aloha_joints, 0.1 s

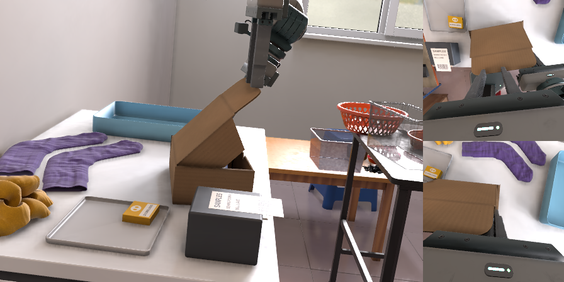R joints 71 49 -115 129 -157 67 94, 500 -208 118, 46 10 -88, 14 -99 -4, 2. L joints 90 4 -106 110 84 -75 117, 443 -84 237, 1 0 -100, 17 -99 0, 45. Torso joints 879. Camera 463 954 374, 5 -97 -25, -99 -8 9
[1.578, 0.066, -1.851, 1.921, 1.470, -1.310, 2.036, 0.35, 1.246, 0.850, -2.016, 2.259, -2.736, 1.162, 1.647, 0.01, 0.879]

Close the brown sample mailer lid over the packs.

[1.573, 0.064, -1.853, 1.920, 1.465, -1.308, 2.038, 0.35, 1.249, 0.851, -2.016, 2.253, -2.720, 1.150, 1.639, 0.00, 0.879]
